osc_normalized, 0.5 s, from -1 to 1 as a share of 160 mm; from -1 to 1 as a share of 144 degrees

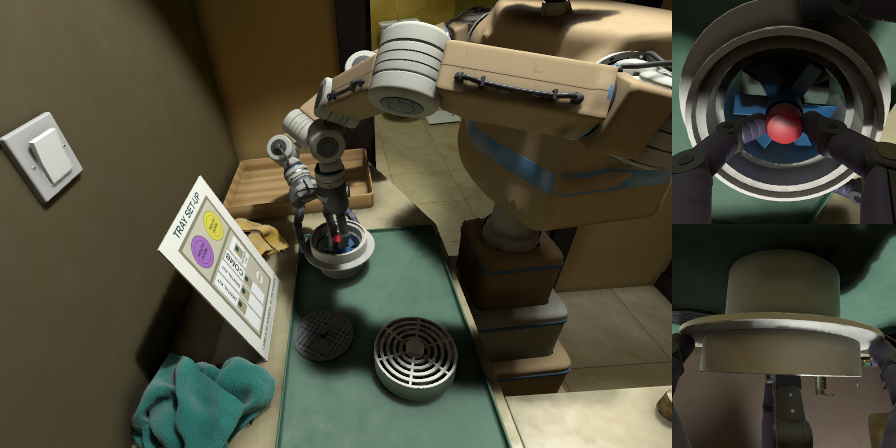R 437 12 73, -40 69 -60, -87 -50 0, 124, tips 0 -71 145, 0 69 146. L 421 45 82, 0 1 -100, 35 -94 0, 20, tips 0 19 145, 0 -18 146. Base. Camera 408 677 597, 2 -80 -60, -99 5 -10

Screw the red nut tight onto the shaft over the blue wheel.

[0.000, 0.000, 0.000, 0.000, 0.000, 0.000, -0.96, 0.000, 0.008, 0.002, 0.000, 0.011, 0.004, -0.007, -0.017, -0.007, 0.002, 0.000, -0.438, 0.91, 0.000, 0.000, 0.000, 0.000, 0.000, 0.000, 0.000, 0.000, 0.000]
